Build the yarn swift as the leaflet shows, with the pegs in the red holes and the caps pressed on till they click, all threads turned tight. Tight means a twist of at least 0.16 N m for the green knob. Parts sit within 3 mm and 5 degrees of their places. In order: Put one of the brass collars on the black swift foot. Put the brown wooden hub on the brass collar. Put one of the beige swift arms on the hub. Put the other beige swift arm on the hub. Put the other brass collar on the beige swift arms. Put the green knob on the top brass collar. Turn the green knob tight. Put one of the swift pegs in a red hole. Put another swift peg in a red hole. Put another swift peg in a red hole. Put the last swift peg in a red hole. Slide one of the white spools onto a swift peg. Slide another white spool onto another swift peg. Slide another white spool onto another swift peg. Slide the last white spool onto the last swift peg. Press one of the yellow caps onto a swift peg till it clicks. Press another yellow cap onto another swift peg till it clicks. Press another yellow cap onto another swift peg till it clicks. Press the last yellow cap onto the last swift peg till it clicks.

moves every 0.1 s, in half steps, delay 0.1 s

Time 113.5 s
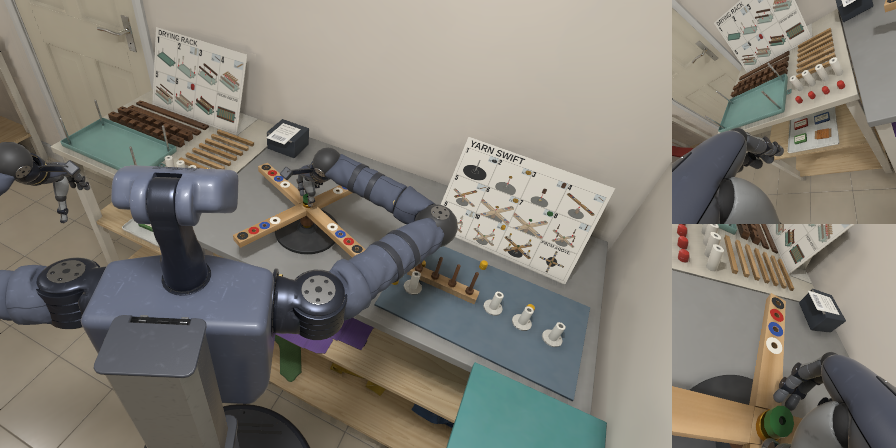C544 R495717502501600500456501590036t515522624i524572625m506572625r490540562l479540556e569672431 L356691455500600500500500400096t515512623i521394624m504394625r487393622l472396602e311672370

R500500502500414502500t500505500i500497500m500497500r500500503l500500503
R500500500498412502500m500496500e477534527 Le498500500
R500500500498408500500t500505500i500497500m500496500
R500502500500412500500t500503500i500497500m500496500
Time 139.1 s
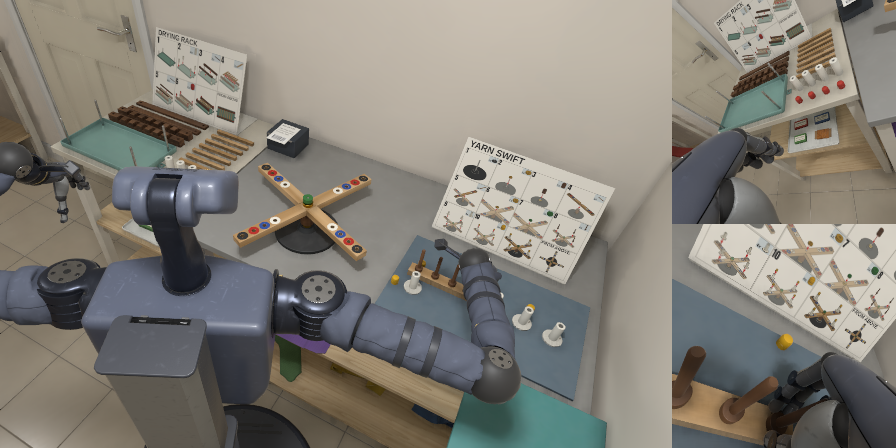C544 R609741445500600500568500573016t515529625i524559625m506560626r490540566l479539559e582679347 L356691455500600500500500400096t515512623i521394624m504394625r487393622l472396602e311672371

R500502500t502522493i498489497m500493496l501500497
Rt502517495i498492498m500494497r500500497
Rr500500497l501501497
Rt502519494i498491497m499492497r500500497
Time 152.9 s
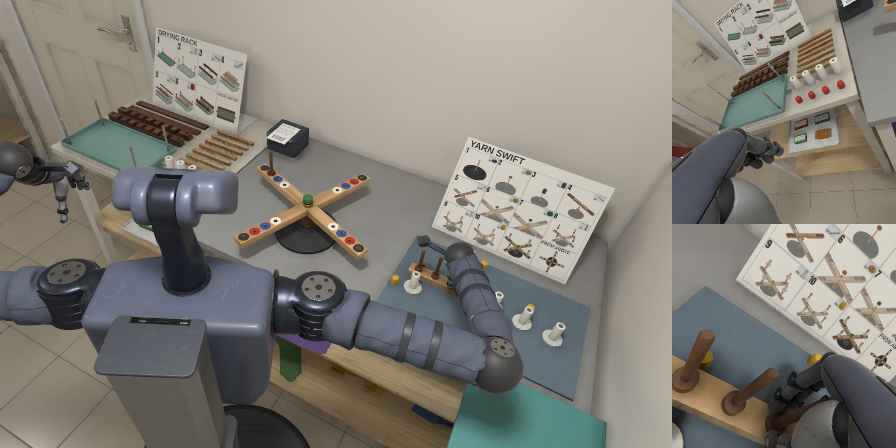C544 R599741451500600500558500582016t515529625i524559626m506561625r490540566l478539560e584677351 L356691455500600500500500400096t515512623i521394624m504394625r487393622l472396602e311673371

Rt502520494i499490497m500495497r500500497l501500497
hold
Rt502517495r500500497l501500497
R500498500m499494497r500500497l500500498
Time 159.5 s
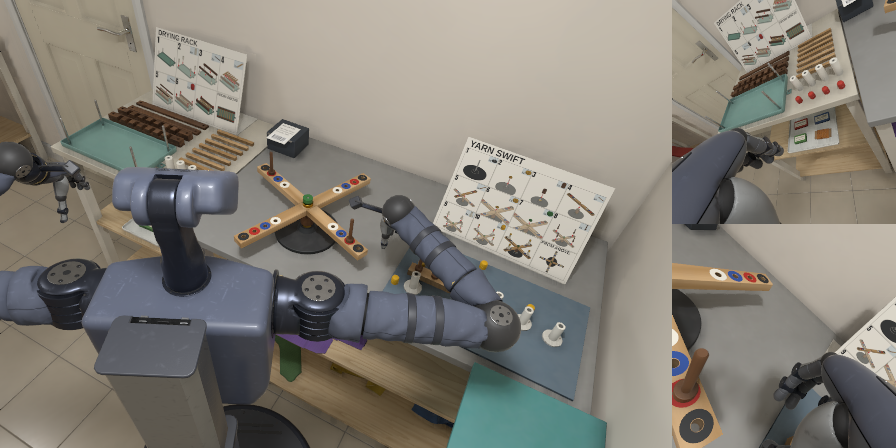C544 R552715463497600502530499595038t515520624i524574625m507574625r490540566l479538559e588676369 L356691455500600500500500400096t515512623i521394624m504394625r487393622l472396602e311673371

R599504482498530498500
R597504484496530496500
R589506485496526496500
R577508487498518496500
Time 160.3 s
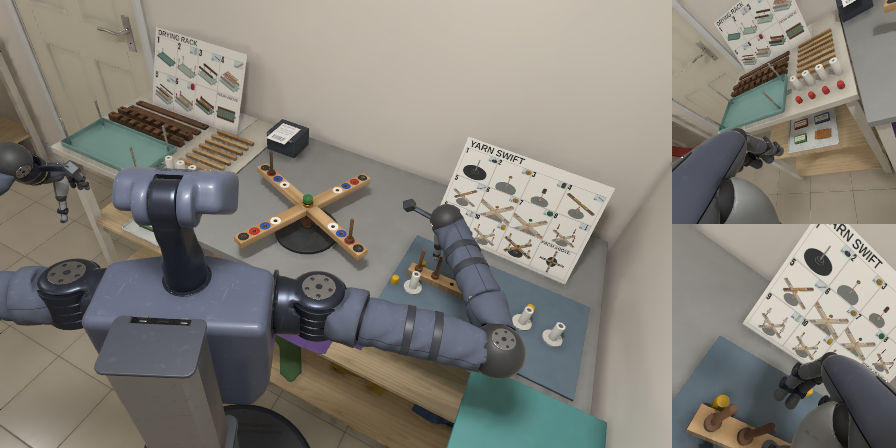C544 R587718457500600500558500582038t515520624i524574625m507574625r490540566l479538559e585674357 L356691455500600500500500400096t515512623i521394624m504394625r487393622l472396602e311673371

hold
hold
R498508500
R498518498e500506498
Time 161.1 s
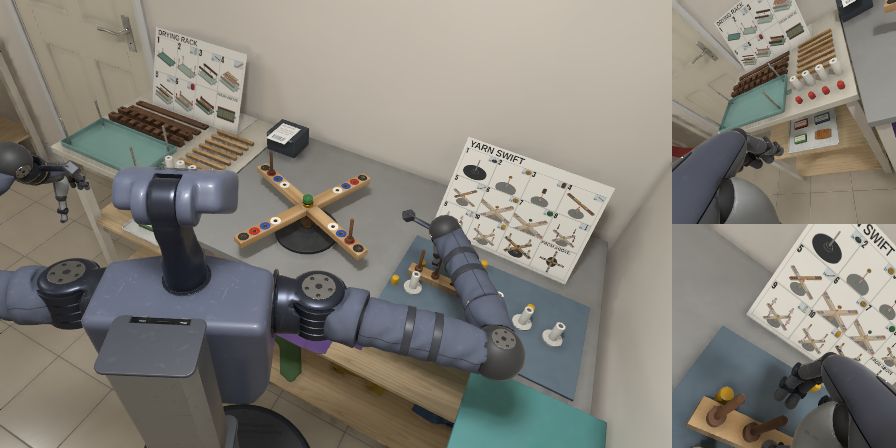C544 R587727456500600500558500582038t515520624i524574625m507574625r490540566l479538559e585675356 L356691455500600500500500400096t515512623i521394624m504394625r487393622l472396602e311673371

R500558500t500504500m500495500
R500548500i500494500m500495500
R500534500t500503500i500494500m500495500
R500520500t500503500i500494500m500495500
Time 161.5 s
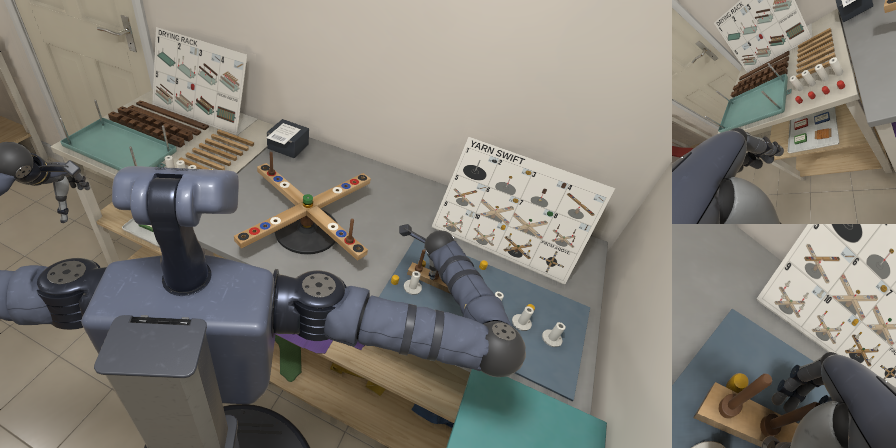C544 R587739456500600500558500582029t515524624i524568626m507568625r490540566l479538559e586674358 L356691455500600500500500400096t515512623i521394624m504394625r487393622l472396602e311673371

R500510500t500503500i500494500m500495500
Rt500503500i500494500m500495500
Rt500504500i500494500m500495500
Ri500494500m500495500
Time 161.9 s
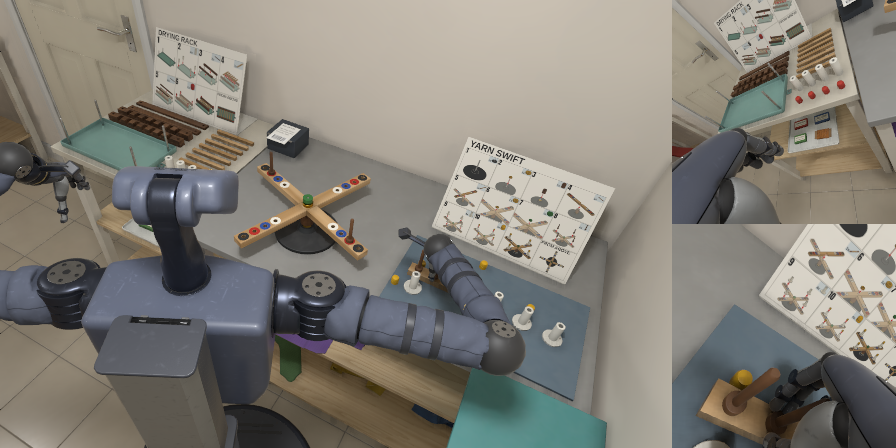C544 R587741457500600500558500582019t516527624i524560626m507562625r490540566l479538559e586674358 L356691455500600500500500400096t515512623i521394624m504394625r487393622l472396602e311673371

Rt499504500i500494500m500494500
R500502498t500504499i499497499m500497499
Rt501513497i498494497m499495497r500500497l501501498
Rt502521493i497491495m499491494
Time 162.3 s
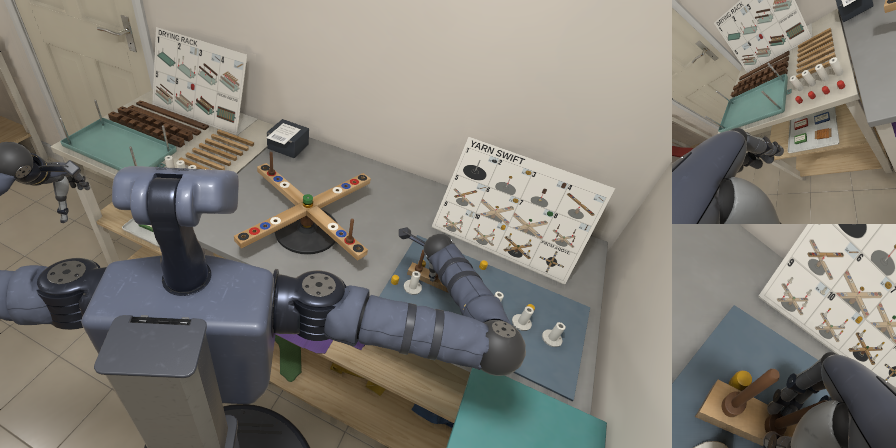C544 R587741457500600500558500582015t515528624i524557626m507559626r490540566l479539559e586674358 L356691455500600500500500400096t515512623i521394624m504394625r487393622l472396602e311673371

Ri498489496r500500497l501501497
Rt502521493i498488496m500489495r500500497
R500498500r500500497l500500498
R500486500t501520493r500500497l500500498
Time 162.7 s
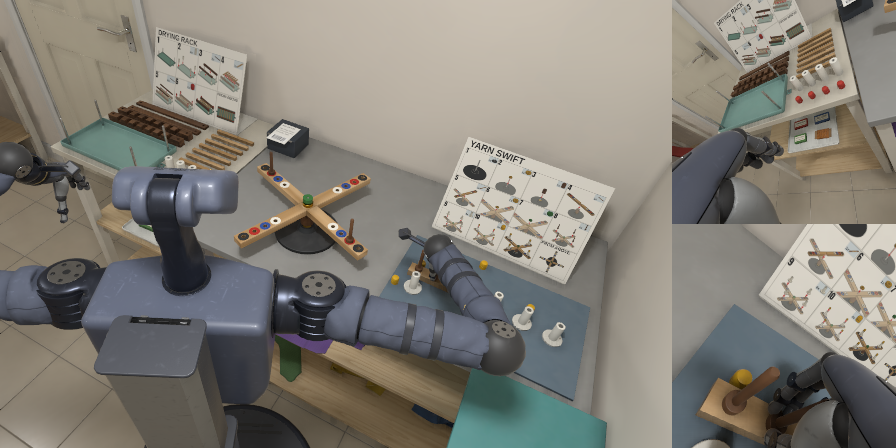C544 R587741456500600500558500582012t516531624i525557626m507559625r490540562l479540556e586674358 L356691455500600500500500400096t515512623i521394624m504394625r487393622l472396602e311673371

R498470500r500500497l500500498
R498448500e498508490
R498430500r500501497l500501498
R496410502
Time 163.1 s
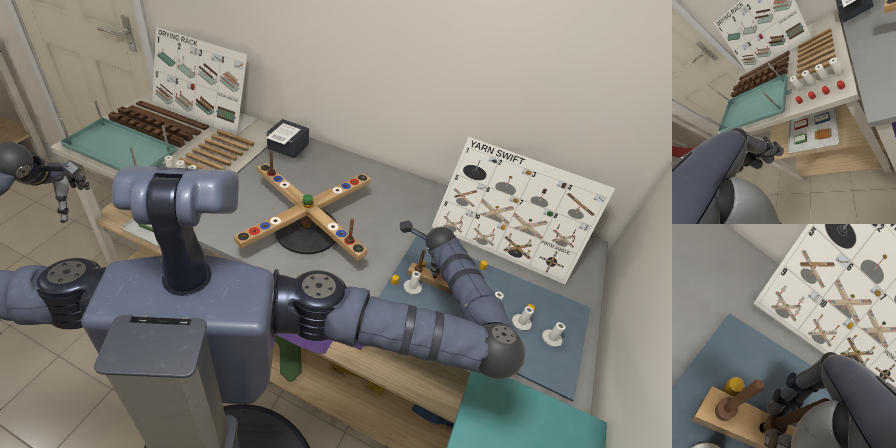C544 R587732456500600500558500582012t515530624i525556626m507559625r490540559l479540553e585675357 L356691455500600500500500400096t515512623i521394624m504394625r487393622l472396602e311673371

R490398504
R476394507t502521493r499501499l500501499
R464398511
R445406516500494500500
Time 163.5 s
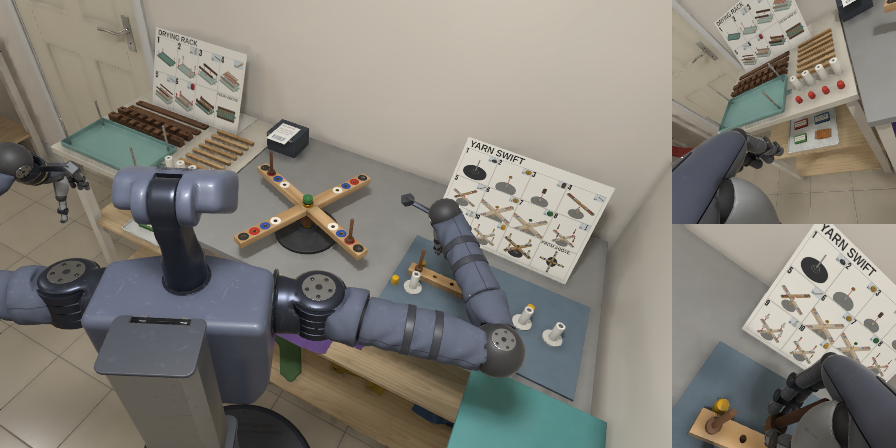C544 R584711457500600500558500582012t515530624i525556626m507559625r490542557l478541552e586675358 L356691455500600500500500400096t515512623i521394624m504394625r487393622l472396602e311672371

R429418519500486500500r500501499
R415436525500480500500
R407452528498478500500
R399468530498478500500
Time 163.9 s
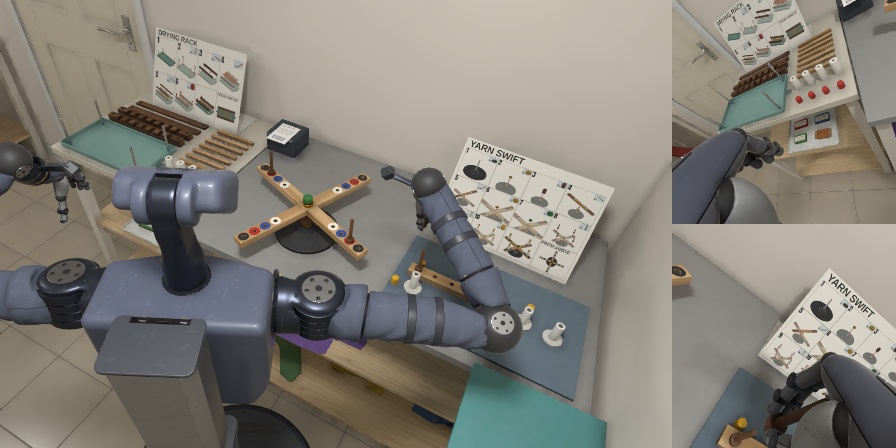C544 R570696461500600501550499587012t515530624i525556626m507559625r490542556l478542551e588675369 L356691455500600500500500400096t515512623i521394624m504394625r487393622l472396602e311672371

R395482530500478502500
R393490528500478502500
R393494526500480500500
R391494524500480500500
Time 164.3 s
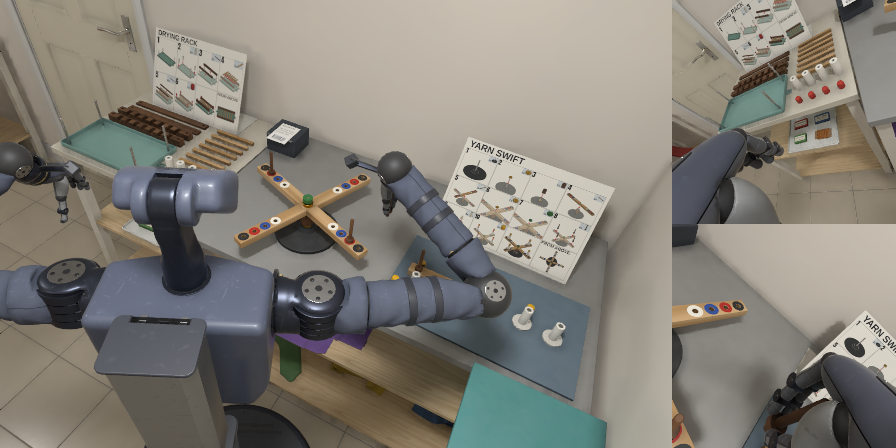C544 R545690468500600500533500594012t515530624i525556626m507559625r490543556l478542551e588674388 L356691455500600500500500400096t515512623i521394624m504394625r487393622l472396602e311672371

R389494522500480500500e474486593
R389494518500480500500e469480591
R389492514500480502500
R390494510500480502500
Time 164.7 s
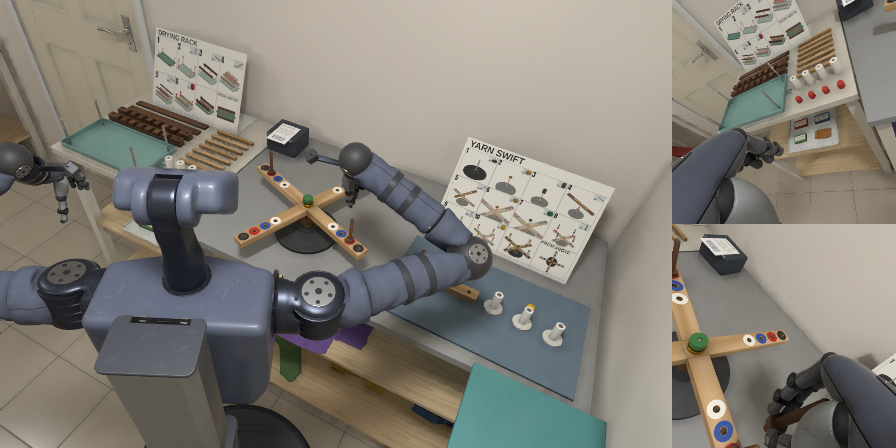C544 R520689472501600500519500598012t515530624i525556626m507559625r490543556l478542551e582671408 L356691455500600500500500400096t515512623i521394624m504394625r487393622l472396602e311673371

R390494508502480502500
R390494504502482500500
R388494500500482500500e435480582
R388498498500480502500e431476571
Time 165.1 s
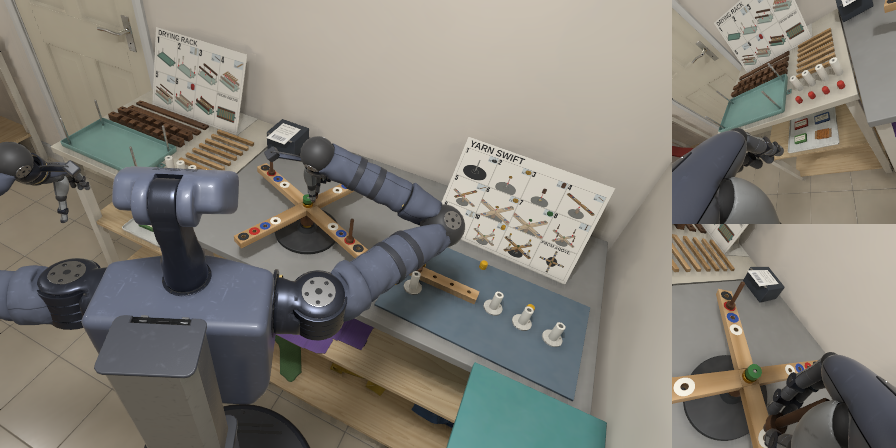C544 R496688474501600501505499600012t515530624i525556626m507559625r490543556l478542551e571668428 L356691455500600500500500400096t515512623i521394624m504394625r487393622l472396602e311673371

R390504494500478502500
R394520494500476500500t503521493
R400540494500476500500
R416564495500484502500
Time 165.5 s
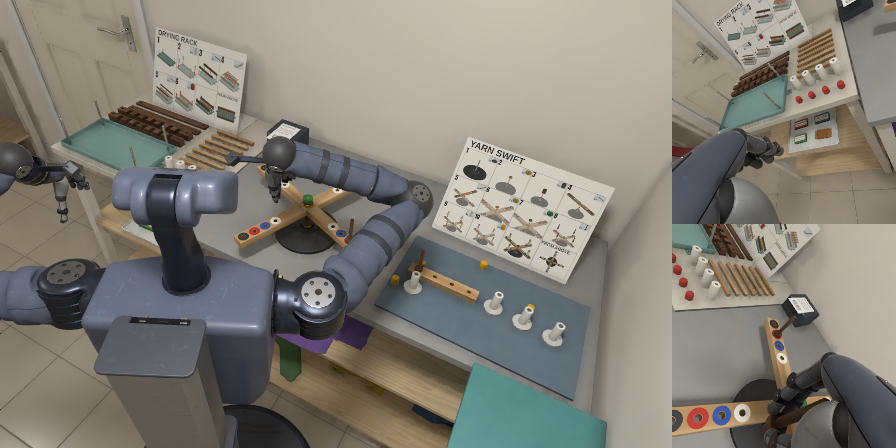C544 R472691473501600501488500599012t516530624i525556626m507559625r490543556l478542551e555665443 L356691455500600500500500400096t515512623i521394624m504394625r487393622l472396602e311673371

R436582496
R462586497
R482576499
R496554500e500522500
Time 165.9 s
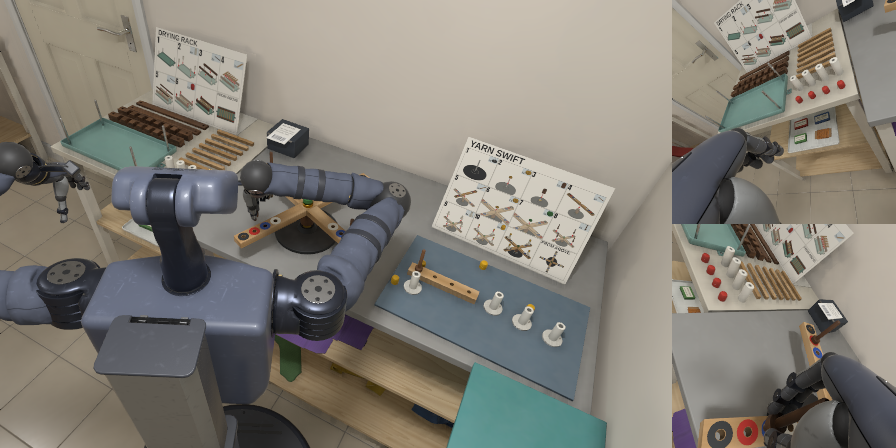C544 R460708472500600500483500599012t516530624i525556626m507559625r490543556l478542551e545673451 L356691455500600500500500400096t515512623i521394624m504394625r487393622l472396602e311673371

R500532498e506512498
R500514498
hold
hold
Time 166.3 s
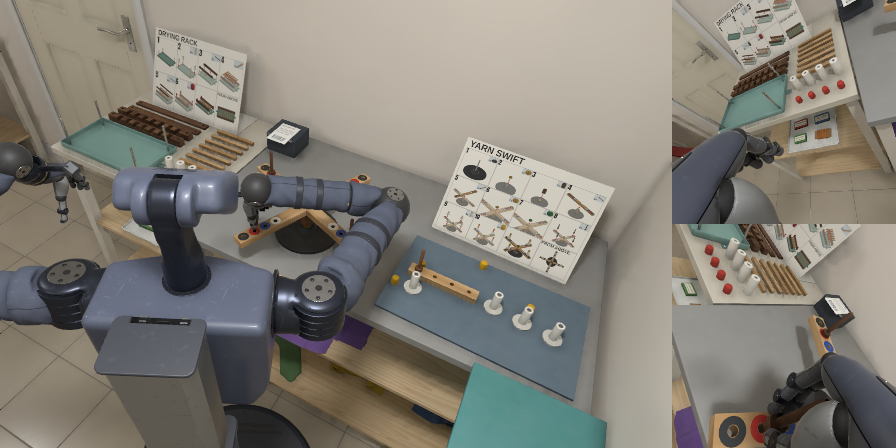C544 R460714472499600500483499599012t516530624i525556626m507559625r490543556l478542551e545677451 L356691455500600500500500400096t515512623i521394624m504394625r487393622l472396602e311673371

hold
R500502500
R500506500498500502500
R500510500
R500508502
R502510502
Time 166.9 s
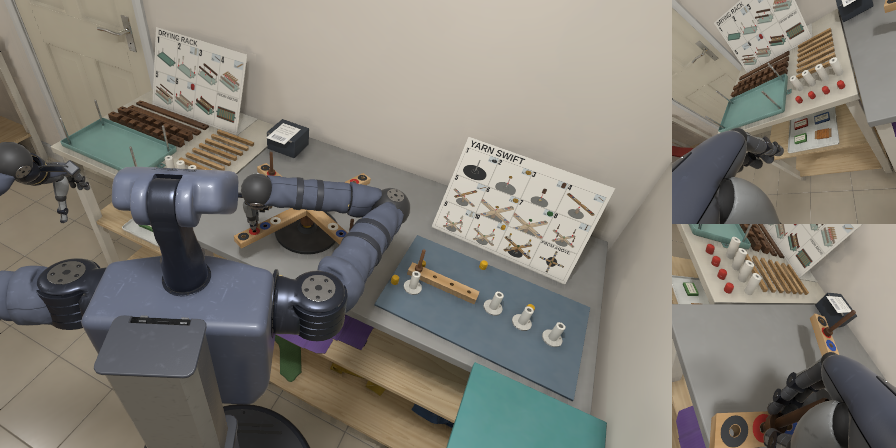C544 R460715472499600500483500599012t516530624i525556626m507559625r490543556l478542551e545678450 L356691455500600500500500400096t515512623i521394624m504394625r487393622l472396602e311673371

R502510502
R502510500
R500510500
R500510500
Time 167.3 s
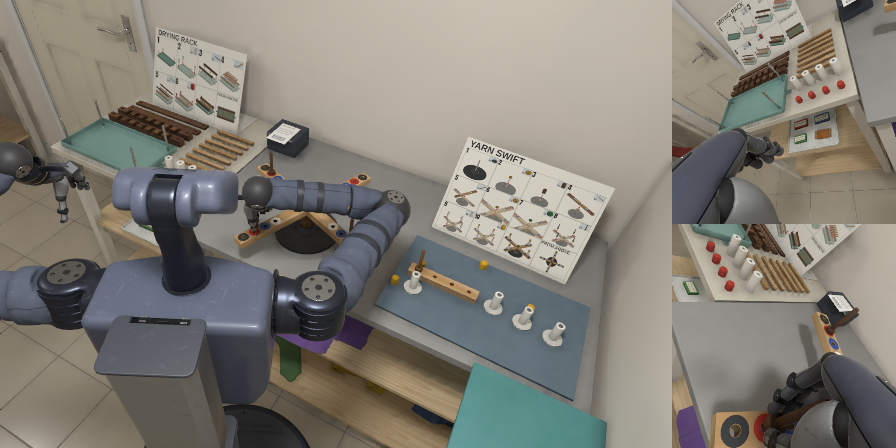C544 R460717472499600499483500599012t516530624i525556626m507559625r490543556l478542551e546679450 L356691455500600500500500400096t515512623i521394624m504394625r487393622l472396602e311673371

R500510500
R500512500
R500512500
R500508500
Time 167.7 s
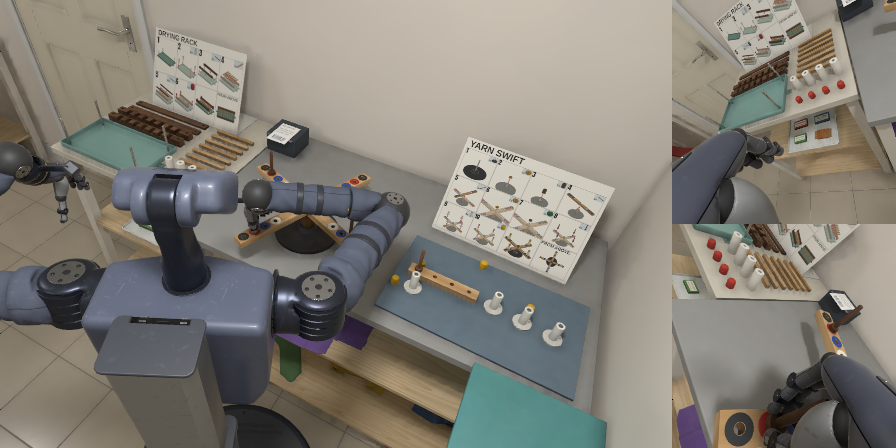C544 R460720472499600500483500599012t516530624i525556626m507559625r490543556l478542551e546680450 L356691455500600500500500400096t515512623i521394624m504394625r487393622l472396602e311673371

hold
hold
hold
R502502500t501511497i498494498m499495498
Rt500499500i500499500m500499500
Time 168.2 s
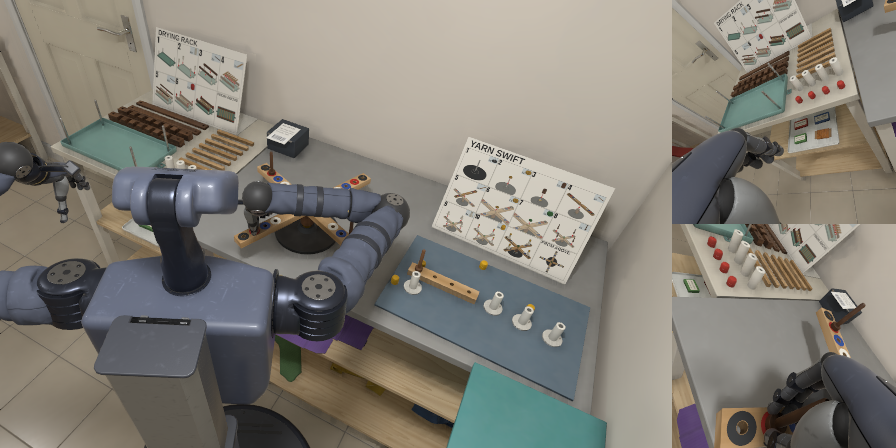C544 R460721472499600500483500599012t516530624i525556626m507559625r490543556l478542551e546681450 L356691455500600500500500400096t515512623i521394624m504394625r487393622l472396602e311673371

R500502500t500499500i500501500m500502500
Rt500498500i500503500m500503500
Rt500497500i500504500m500504500
Rt500493500i500512500m500508500r500499502l500499502
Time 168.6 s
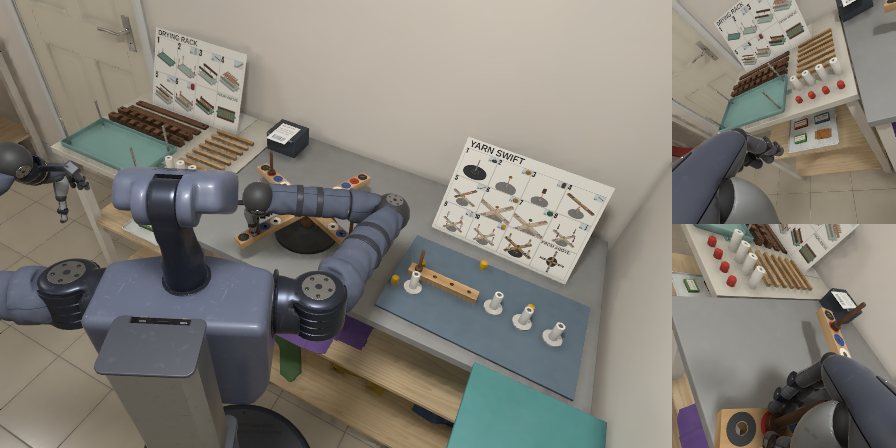C544 R460721472499600500483500599018t516527624i525559626m507562625r490543556l478542551e546681450 L356691455500600500500500400096t515512623i521394624m504394625r487393622l472396602e311673371

Rt499492500i499515499m500510500r500497503l500499504
Rt499496500i499510499r500498506l500499503
Rt499500500r500499504l501498503
R500498500r500500503l501498503
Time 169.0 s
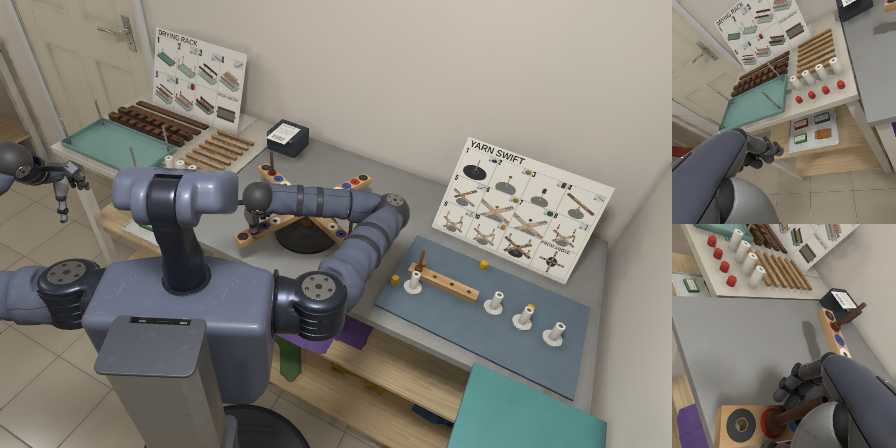C544 R460721472499600500483500599036t516521624i524572625m507571625r490540560l478540555e546681450 L356691455500600500500500400096t515512623i521394624m504394625r487393622l472396602e311673371

R502488500i500499500r500500502l501499503
R506474498r500500502
R520454499r500500502l500500502
R538440497500498500500t500498500i500501500m499501500r500500502
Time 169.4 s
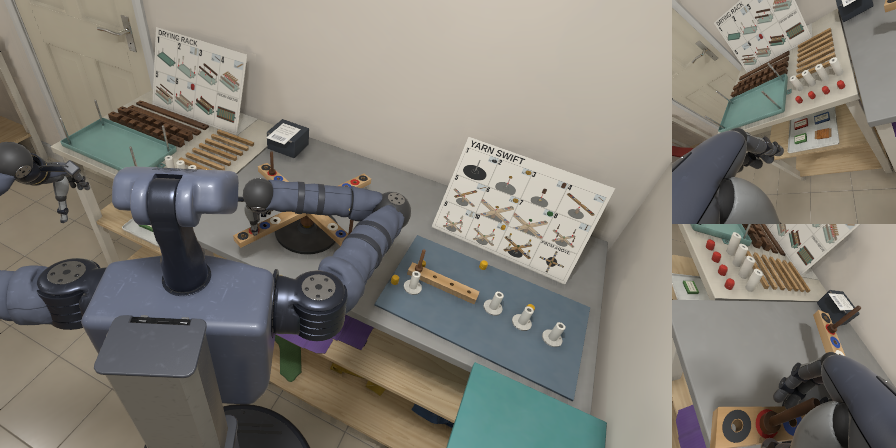C544 R461717472499600499483500599035t515522624i524572625m507572625r490540564l479539558e546680450 L356691455500600500500500400096t515512623i521394624m504394625r487393622l472396602e311673371

R564438494500492500500r500500502
R586448491500486500500t500499500e591476431
R600458490500482500500
R606468490500480500500
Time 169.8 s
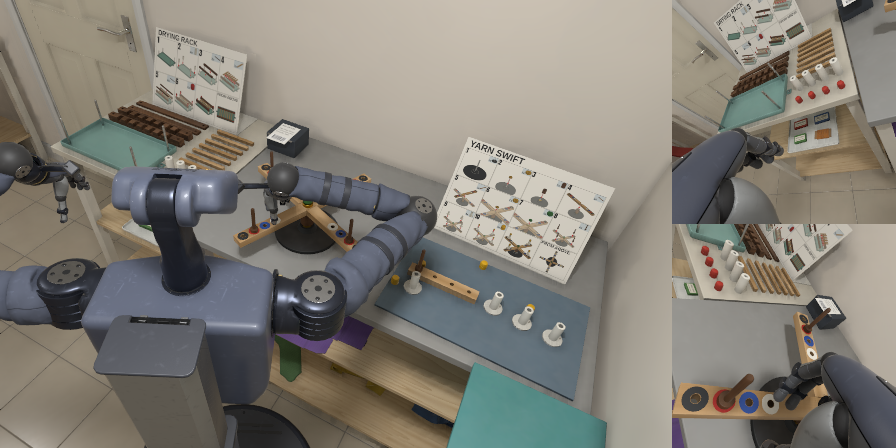C544 R476705471499600500476500597037t515520624i524573625m506573625r490540566l478539559e559674441 L356691455500600500500500400096t515512623i521394624m504394625r487393622l472396602e311673371

R606476492500480500500
R606482492500480500500
R608484492500480498500
R608486492500482498500
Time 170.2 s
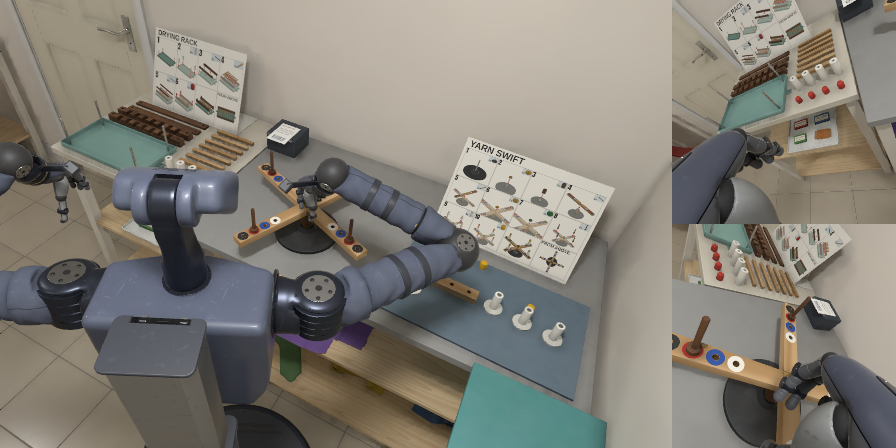C544 R499700469499600500462500592037t515520624i524573625m506573625r490540566l478539559e578675417 L356691455500600500500500400096t515512623i521394624m504394625r487393622l472396602e311673371

R608486492500482500500
R608488490500482500500
R610488490500482498500
R608488492500482498500
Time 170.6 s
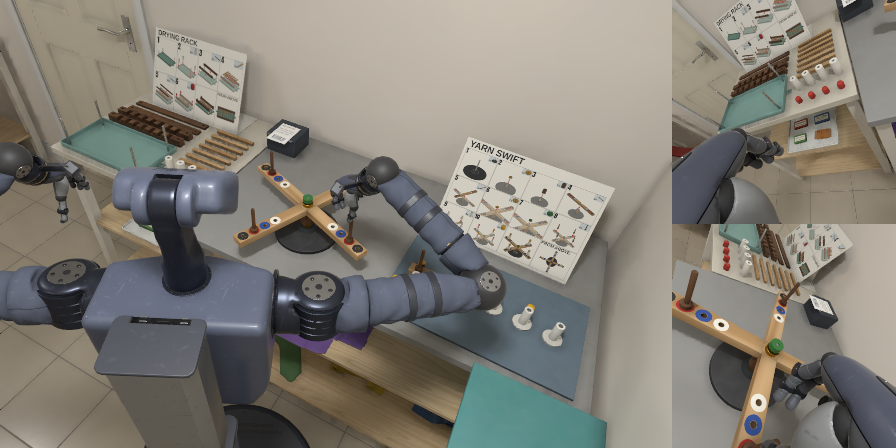C544 R523697467499600500450499586037t515520624i524573625m506573625r490540566l478539559e587676393 L356691455500600500500500400096t515512623i521394624m504394625r487393622l472396602e311673371

R608486492500482498500
R608488492500482498500
R608492490500482498500
R608498490500480498500
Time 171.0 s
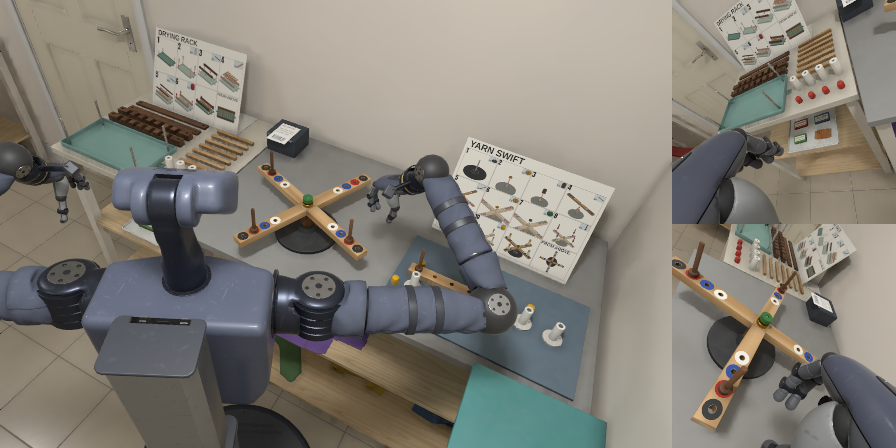C544 R547694465499600500439499579037t515520624i524573625m506573625r490540566l478539559e588675379 L356691455500600500500500400096t515512623i521394624m504394625r487393622l472396602e311673371

R606512492500478498500
R600532494500478500500
R582560495500484500500e502504488
R564580494500494498500e501506482
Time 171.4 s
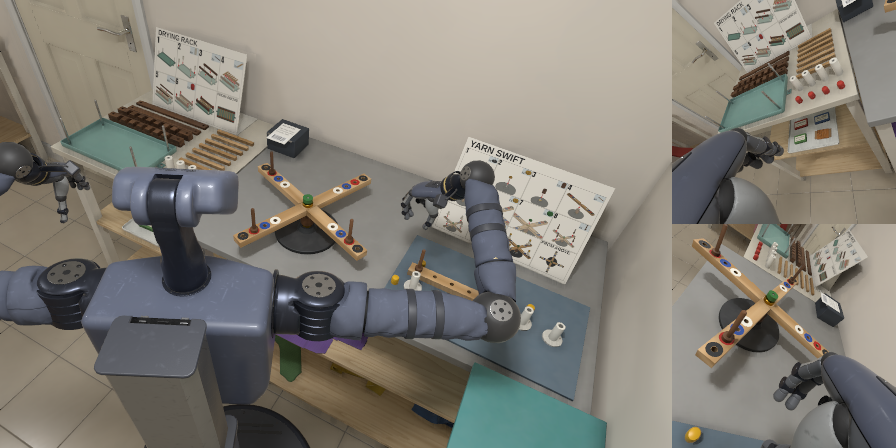C544 R569699463499600501427499569037t515520624i524573625m506573625r490540566l478539559e588674374 L356691455500600500500500400096t515512623i521394624m504394625r487393622l472396602e311673371

R540582496
R518574497
R506554498
R500532500
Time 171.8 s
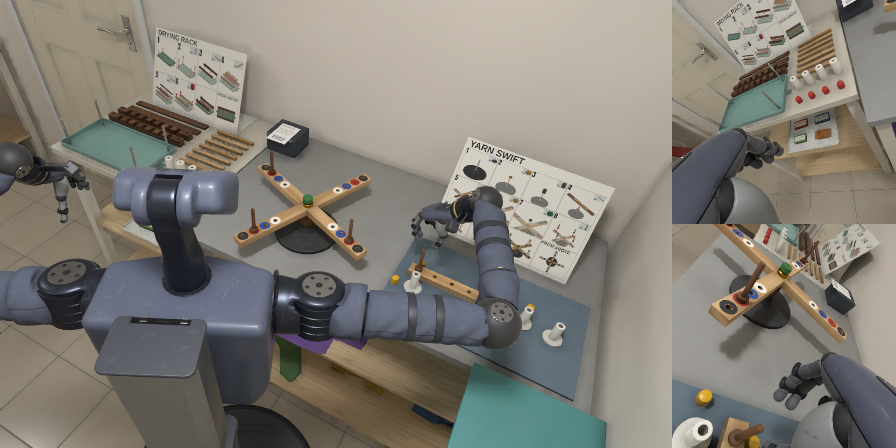C544 R577716463500600500426500568037t515520624i524573625m506573625r490540566l478539559e588675371 L356691455500600500500500400096t515512623i521394624m504394625r487393622l472396602e311673371

R498514500
hold
hold
hold
R500508500
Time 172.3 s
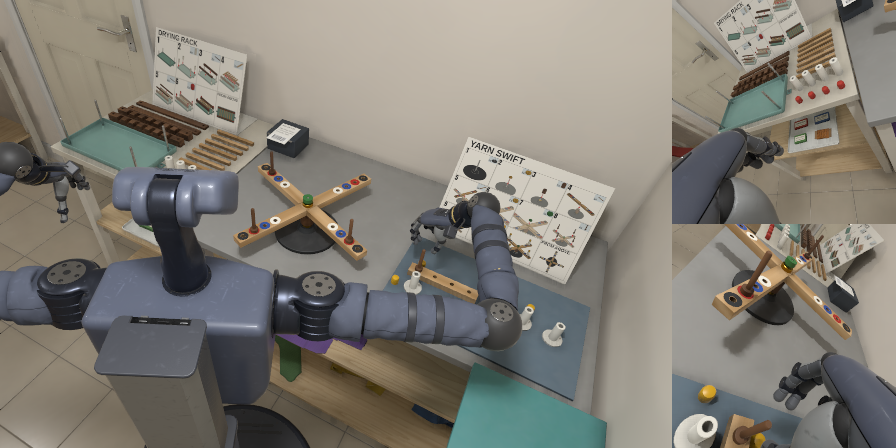C544 R577719463500600500426500568037t515520624i524573625m506573625r490540566l478539559e588675371 L356691455500600500500500400096t515512623i521394624m504394625r487393622l472396602e311673371

R500520500498500500500
R498534498
R498546498
R500556500
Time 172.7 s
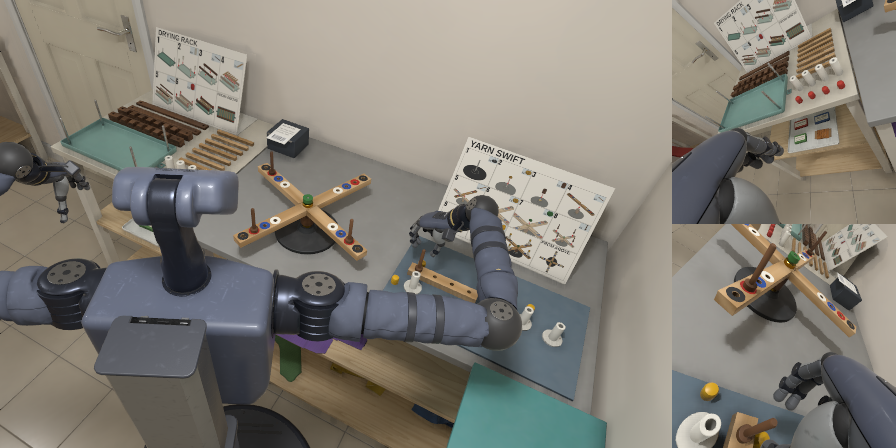C544 R576723462500600500426500568037t515520624i524573625m506573625r490540566l478539559e588675371 L356691455500600500500500400096t515512623i521394624m504394625r487393622l472396602e311673371

R500562500t500505500i500497500m500496500
R500558500i500496500m500495500
R500548500t500505500i500496500m500495500
R500532500t500504500i500496500m500495500
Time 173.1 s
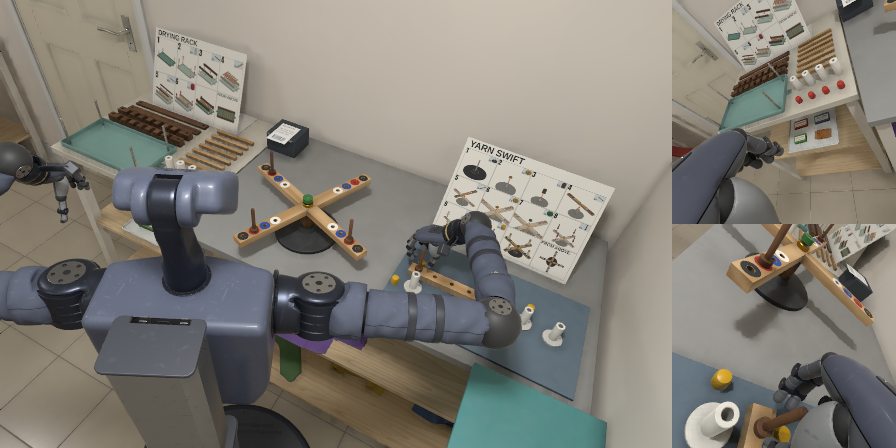C544 R576735462500600499426500568031t515524624i524570625m506570625r490540566l478539559e588675372 L356691455500600500500500400096t515512623i521394624m504394625r487393622l472396602e311673371

R500520500t500504500i500496500m500495500
R500510498t500504500i500496500m500495500
R500504500t500504500i500496500m500495500
Rt500504500i500496500m500495500
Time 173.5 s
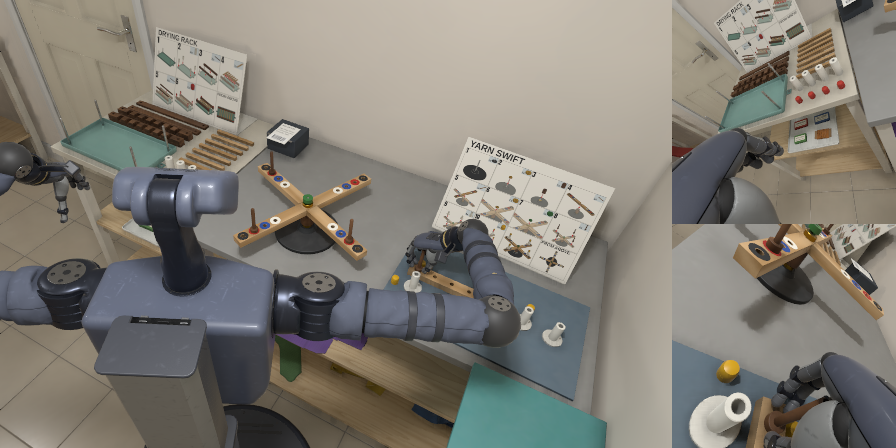C544 R576741462500600500426500568021t515529624i524565625m506564625r490540566l478539559e588675372 L356691455500600500500500400096t515512623i521394624m504394625r487393622l472396602e311673371

R500500500t500502500i500496500m500495500
Rt500499500i500496501m500499500
R500502500i500495500
Rt500508498i499499499m500496498
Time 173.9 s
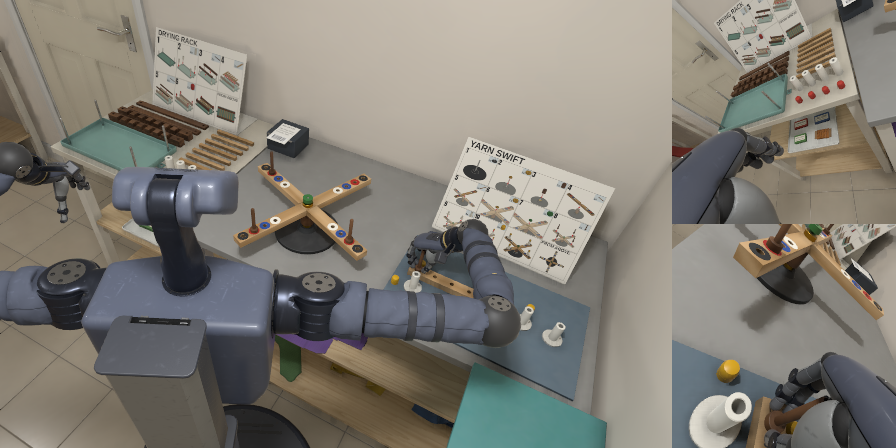C544 R576741462500600500426500568016t515530625i524562625m506560626r490540566l478539559e588675373 L356691455500600500500500400096t515512623i521394624m504394625r487393622l472396602e311673371

Rt501517496i499497498m500493497r500501498l501501498
Rt502520494i498495497m500491496r500500497l501501497
Ri499493497r500500497
R500498500t501519493i498491497m500490495r500500497l501500498
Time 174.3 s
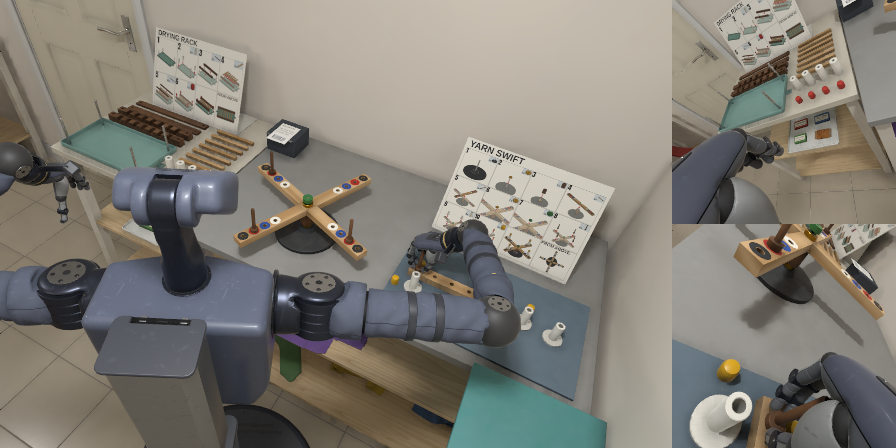C544 R576741462500600500426500568014t516532624i524561625m506560626r490540564l479539557e588675373 L356691455500600500500500400096t515512623i521394624m504394625r487393622l472396602e311673371

R500488500r500500497l501500498
R498474502t501520493m499489495r500500497l500500498
R494460506r500500497l500500498
R489452516
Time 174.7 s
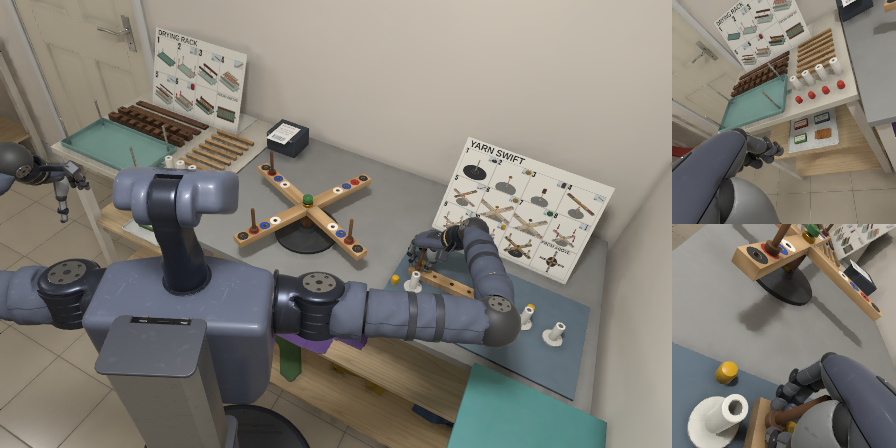C544 R576738463500600500426500568013t516532624i523561625m506560625r490540561l479540555e588675372 L356691455500600500500500400096t515512623i521394624m504394625r487393622l472396602e311673371

R477452535500502500500t501520493i499490497m500489495r500501497l500501498
R466458553500506500500t500514496i499493498m500492497l500501498
R458466564500518500500
R455472568500528500500r500501499l500501499
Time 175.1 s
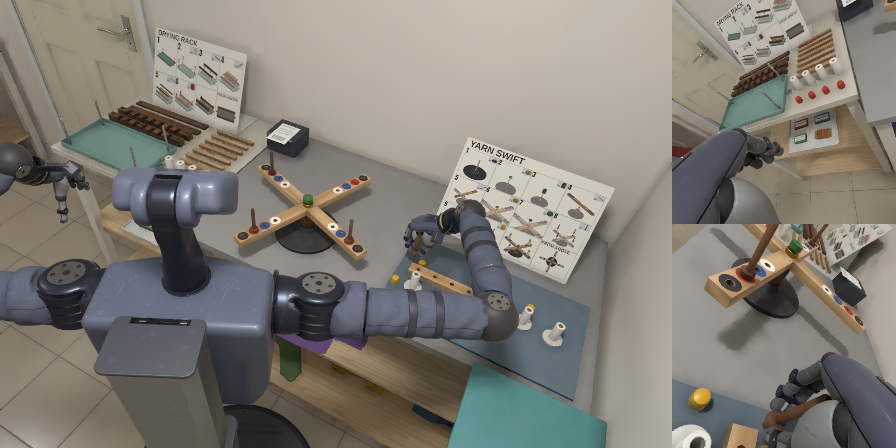C544 R573729468500600500427500569013t516532624i524561625m506560625r490540558l479540553e588676377 L356691455500600500500500400096t515512623i521394624m504394625r487393622l472396602e311673371

R451474572500532500500t500516495m500491496
R447474580500534500500t500514495m500492496r499501499l500501499
R443476584502532500500t500515495m500491496r499501499
R443478586502530500500t500518494i499491497m500490496r499502499e485502577 Le502500500
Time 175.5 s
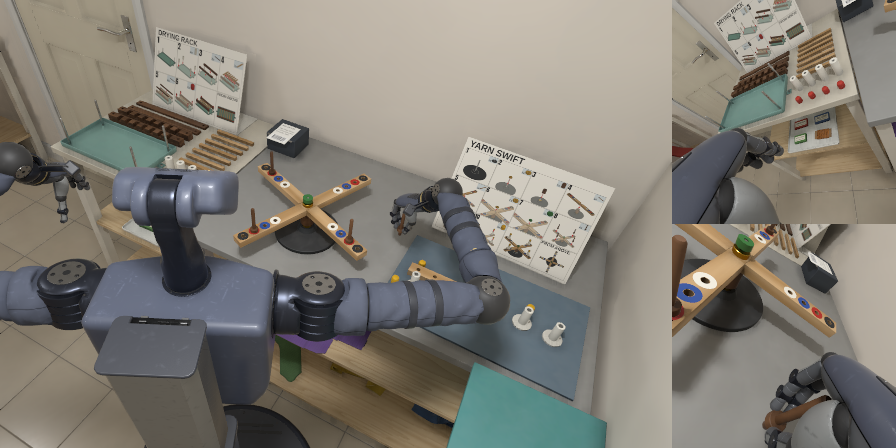C544 R561722485500600499445501584013t516532624i523561625m506559626r490542556l478541551e587678389 L356691455500600500500500400096t515512623i521394624m504394625r487393622l472396602e311673371

R443478586500530500500t500520493m500489495
R443476584500528500500t500521493i499490497r500501500
R443480584502528500500
R445480584502530500500
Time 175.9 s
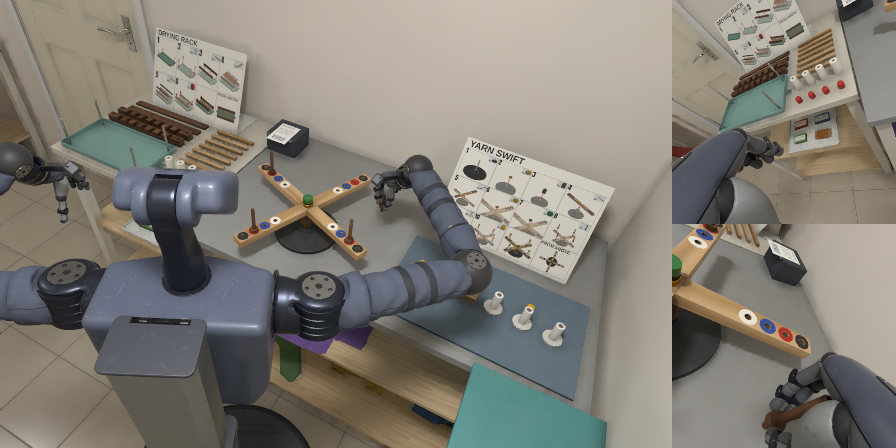C544 R549718504500600499465501594013t516532624i524561625m506559626r490543556l478542551e583679407 L356691455500600500500500400096t515512623i521394624m504394625r487393622l472396602e311673371

R447482580500532500500
R449486576500532498500
R453490568500526498500e453488568
R462494559502518500500e454486556
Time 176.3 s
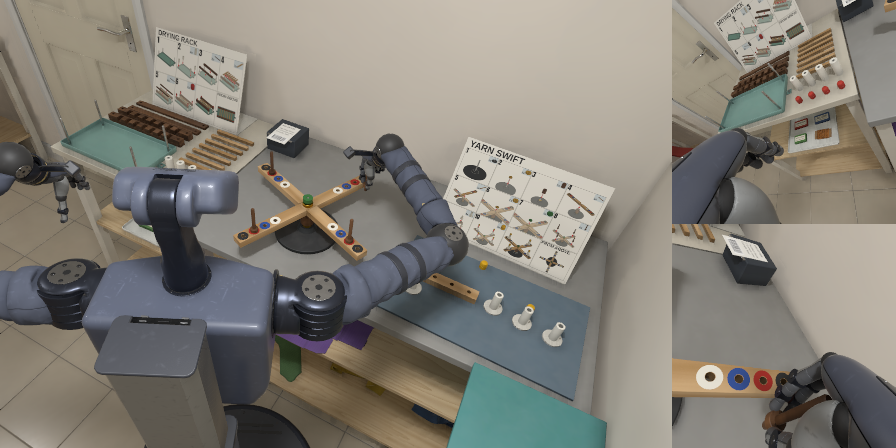C544 R537714522499600499487501599013t515532624i524560625m506560626r490543556l478542551e573678426 L356691455500600500500500400096t515512623i521394624m504394625r487393622l472396602e311673371

R474500541502510500500
R483506525
R492506512
hold
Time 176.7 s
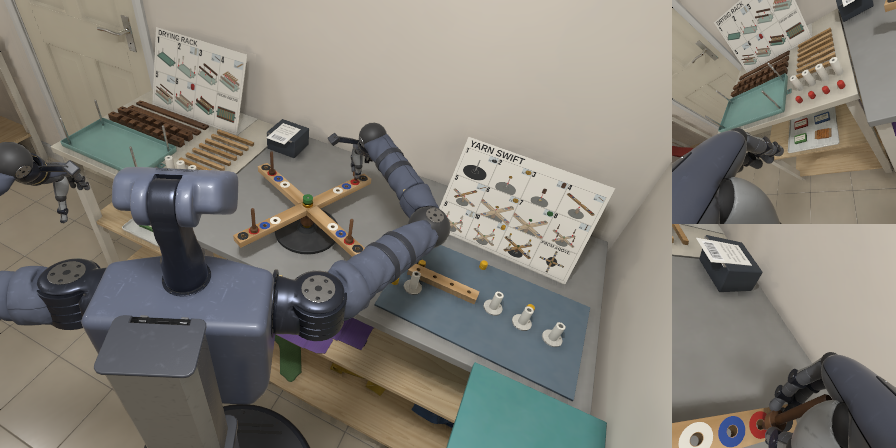C544 R530713531499600500496500600013t515532624i524560625m506560626r490543556l478542551e566676435 L356691455500600500500500400096t515512623i521394624m504394625r487393622l472396602e311673371

hold
hold
R500502498
R500506498502500498500
R502508498502500496500
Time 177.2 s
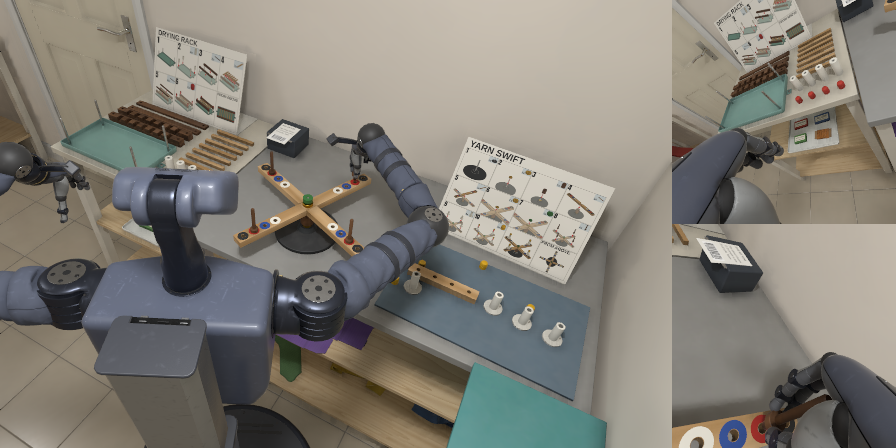C544 R530714532500600500496500600013t515532624i524560625m506560626r490543556l478542551e565676435 L356691455500600500500500400096t515512623i521394624m504394625r487393622l472396602e311673371

R502508498502500496500
R502508500
R502508502
R502508502
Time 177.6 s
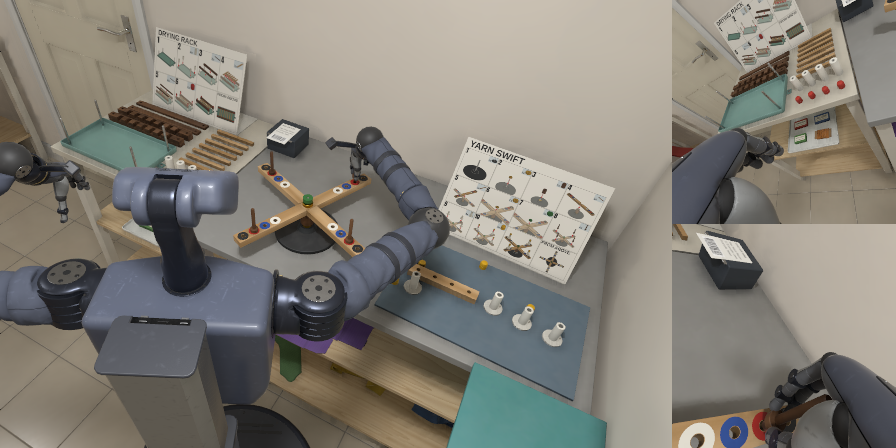C544 R530716532502600502496499600013t515532624i524560625m506560626r490543556l478542551e566677435 L356691455500600500500500400096t515512623i521394624m504394625r487393622l472396602e311673371

R500508500
R500508500
R500510500
R500510500
